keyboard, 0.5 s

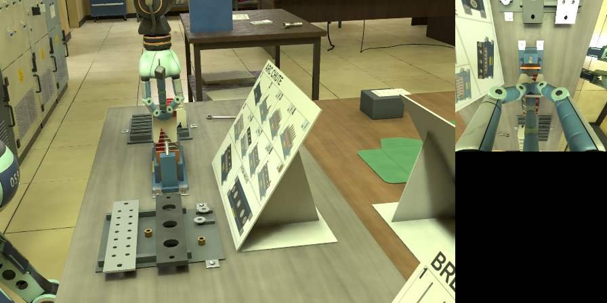R -157 356 1133, 0 100 -1, -93 1 38, 1, tips 0 -8 145, 5 1 145, -10 5 146. Base. Camera 530, -1 37 93, 100 3 0

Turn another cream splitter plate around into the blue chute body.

> a1 f12 s1 i1 l1 z10
